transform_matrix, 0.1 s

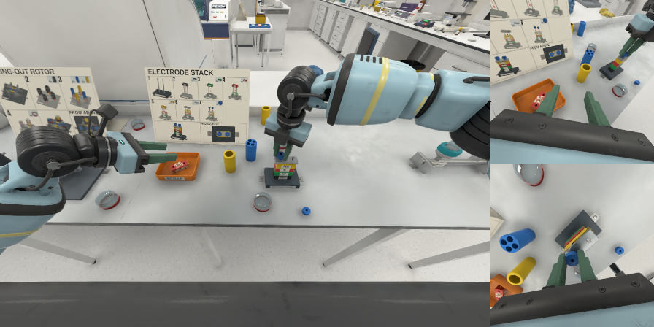R 534 -113 134, 1 0 -100, -54 -84 -1, 22. L 497 218 181, 57 -59 -57, -72 -70 0, 48. Base. Head 0 49. Camera 173 0 499, 66 0 -75, 0 -100 0
right matrix: 0.842 -0.539 0.014 0.534 -0.539 -0.842 -0.003 -0.113 0.013 -0.005 -1.000 0.134; gripper: 0.022
left matrix: 0.397 -0.716 0.575 0.497 -0.409 -0.698 -0.587 0.218 0.822 -0.002 -0.570 0.181; gripper: 0.048
base: 0.000 0.000 0.000
head: 0.000 0.849

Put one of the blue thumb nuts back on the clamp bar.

right matrix: 0.521 -0.854 0.013 0.532 -0.854 -0.521 0.000 -0.114 0.007 -0.011 -1.000 0.131; gripper: 0.000
left matrix: 0.397 -0.716 0.575 0.496 -0.410 -0.698 -0.587 0.218 0.821 -0.002 -0.570 0.180
